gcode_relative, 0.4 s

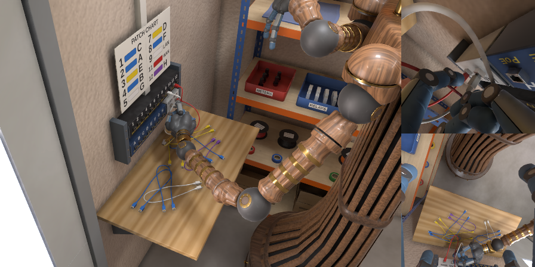R 356 -165 592, -19 15 -97, 43 90 5, 195, tips 0 -110 179, 109 0 179, 0 109 179, -109 0 179. L 768 -26 212, 49 -87 0, 87 49 0, 0, tips 0 -22 146, 22 0 179, 0 24 104, -21 0 179. Base. Camera 266 1226 1254, 22 -72 -66, -94 -34 5

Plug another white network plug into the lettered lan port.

T2 G91 G1 X-1.9 Y-0.3 Z2.3
